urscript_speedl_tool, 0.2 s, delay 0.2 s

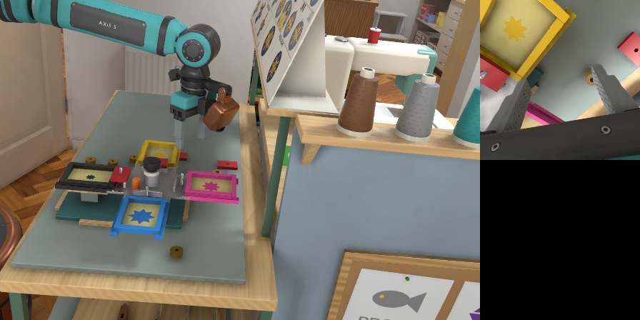R -61 493 1034, -1 100 0, 59 0 81, 72. Camera 620, 5 46 89, 99 -11 0

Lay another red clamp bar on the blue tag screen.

speedl(in_tool([0.066, 0.181, 0.119, -0.02, 0.00, 1.29]), a=5)
rq_move(88)
